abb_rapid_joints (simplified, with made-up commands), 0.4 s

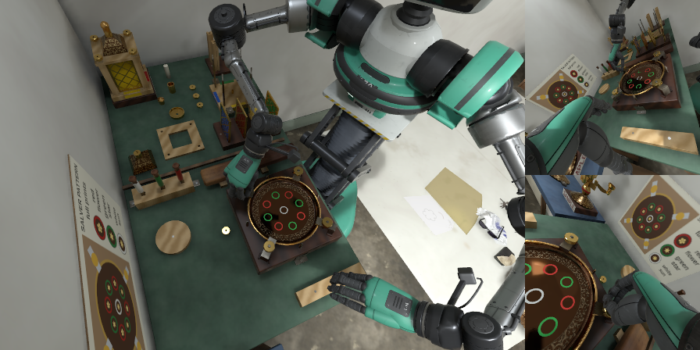R joints 82 41 -92 111 41 -68 71, 508 -64 99, -1 -1 -100, 99 14 -1, 0, tips 30 53 115, 23 58 124, 5 60 124, -10 43 56, -22 42 51. L joints 61 65 -50 79 119 -77 -71, 518 321 177, 4 -18 -98, -24 95 -18, 96, tips 15 12 123, 21 -106 124, 4 -106 126, -13 -107 122, -28 -104 102. Torso joints 263. Base. Camera 755 187 805, -40 -31 -86, -71 70 8
T_ROB_R: MoveAbsJ [82.0,41.1,-92.4,110.8,41.1,-68.3,71.4], v10, fine, tool0;
T_ROB_R: g_MoveTo 0.0;
T_ROB_R: Set_thumb [30.2,52.5,115.4];
T_ROB_R: Set_index [23.1,58.0,124.0];
T_ROB_R: Set_middle [4.8,59.8,124.2];
T_ROB_R: Set_ring [-10.4,42.8,55.7];
T_ROB_R: Set_little [-22.0,42.0,50.5];
T_ROB_L: MoveAbsJ [60.7,65.1,-50.1,79.0,119.2,-76.5,-71.5], v10, fine, tool0;
T_ROB_L: g_MoveTo 96.0;
T_ROB_L: Set_thumb [15.0,11.9,122.8];
T_ROB_L: Set_index [20.9,-105.6,124.3];
T_ROB_L: Set_middle [4.2,-106.1,125.5];
T_ROB_L: Set_ring [-12.7,-107.0,121.6];
T_ROB_L: Set_little [-28.0,-104.0,102.4];
Set_torso [263.4];
Set_base [0.0,0.0,0.0];

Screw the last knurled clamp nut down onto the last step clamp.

T_ROB_R: MoveAbsJ [81.9,41.3,-92.4,110.9,41.1,-68.4,71.4], v10, fine, tool0;
T_ROB_R: Set_thumb [19.2,56.5,114.4];
T_ROB_R: Set_index [21.1,46.9,120.2];
T_ROB_R: Set_middle [5.7,46.9,118.7];
T_ROB_R: Set_ring [-10.6,43.1,55.7];
T_ROB_R: Set_little [-21.5,42.0,50.4];
T_ROB_L: MoveAbsJ [60.6,65.4,-50.1,79.5,119.2,-76.3,-71.3], v10, fine, tool0;
T_ROB_L: Set_thumb [15.1,11.6,123.6];
T_ROB_L: Set_index [20.9,-105.7,124.4];
T_ROB_L: Set_middle [4.1,-105.6,125.5];
T_ROB_L: Set_ring [-12.6,-107.2,121.6];
T_ROB_L: Set_little [-28.0,-104.7,103.0];
Set_base [-0.2,-0.1,0.0];
